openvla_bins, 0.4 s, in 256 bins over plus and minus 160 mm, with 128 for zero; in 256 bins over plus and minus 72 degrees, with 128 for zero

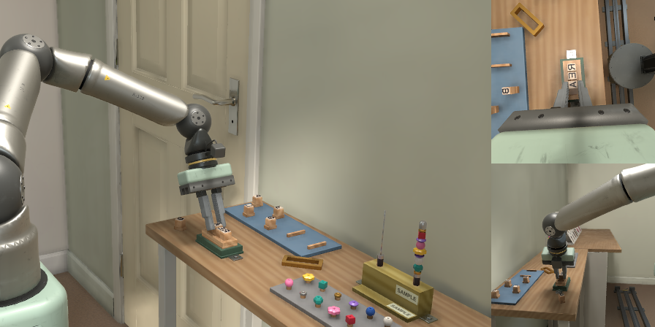R -64 127 1505, 21 97 -6, -82 15 -55, 17. Camera 622, 3 -95 -30

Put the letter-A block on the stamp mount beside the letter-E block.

129 130 128 128 128 128 28
